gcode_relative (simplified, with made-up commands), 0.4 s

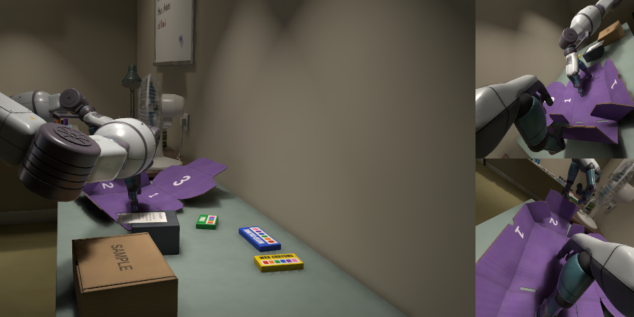R 686 -161 19, 2 1 -100, 44 90 2, 81, tips 24 -13 151, 22 122 155, 8 55 93. L 737 81 134, 20 -28 -94, -30 89 -34, 34, tips 24 -21 139, 23 -96 142, 8 -54 93. Base. Camera 11 -1363 416, 67 72 -18, 74 -67 4

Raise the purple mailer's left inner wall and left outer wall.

T1 G91 G1 X0.0 Y0.0 Z0.0 A0.0 B0.0 C0.0 S65.5
T2 G91 G1 X-0.5 Y-48.8 Z19.8 A-2.0 B6.5 C11.4 S33.7
T2 M100 (thumb) -0.1 1.1 0.1
